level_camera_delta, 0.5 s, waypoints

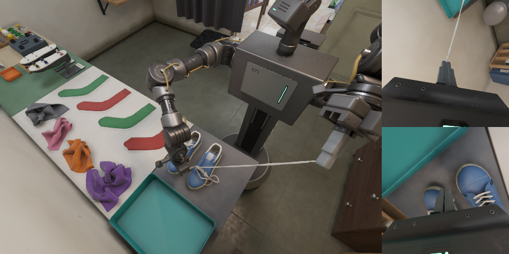R -83 829 304, 1 100 -10, -54 9 84, 1. L 252 341 143, -46 63 -63, 85 52 -9, 0. Base. Camera 920, -4 83 56, 100 4 0

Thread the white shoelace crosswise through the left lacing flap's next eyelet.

R510413512444463492499 L500500501500500500501 B500500500
